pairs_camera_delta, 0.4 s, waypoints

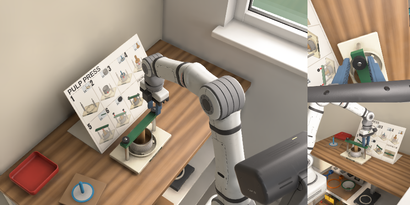R 2 23 1474, 0 68 74, 67 55 -50, 35. Base. Camera 2061, 1 -67 -74

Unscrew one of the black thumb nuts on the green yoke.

position x=+1 y=+1 z=+0 rotation rx=+0.2 ry=+37.3 rz=+40.5 | base forward=+0 left=+0 turn_left=+0.0
